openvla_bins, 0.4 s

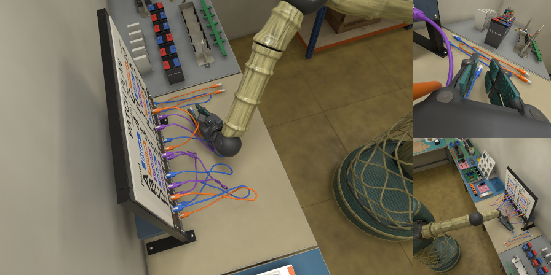R -41 -96 1056, -49 -51 71, 82 -54 17, 25. Base. Camera 1757, -12 -46 -88

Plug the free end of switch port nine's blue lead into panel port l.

122 130 128 131 139 147 57 128 128 128
